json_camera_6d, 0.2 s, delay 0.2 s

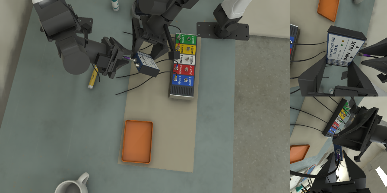R -51 -115 781, 84 18 51, 40 -83 -38, 27. L -10 -116 830, -51 56 65, -84 -20 -50, 60. Camera 929, -1 -29 -96
{"right": {"position": [-0.051, -0.115, 0.781], "rotation": [-0.355, -0.525, 0.774, 0.403, -0.833, -0.380], "gripper": 0.027}, "left": {"position": [-0.010, -0.116, 0.830], "rotation": [0.153, 0.801, -0.578, -0.844, -0.198, -0.498], "gripper": 0.060}}

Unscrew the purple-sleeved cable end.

{"right": {"position": [-0.049, -0.114, 0.777], "rotation": [0.093, -0.979, 0.179, 0.522, -0.105, -0.846], "gripper": 0.027}, "left": {"position": [-0.010, -0.116, 0.830], "rotation": [0.154, 0.802, -0.578, -0.844, -0.197, -0.499], "gripper": 0.050}}
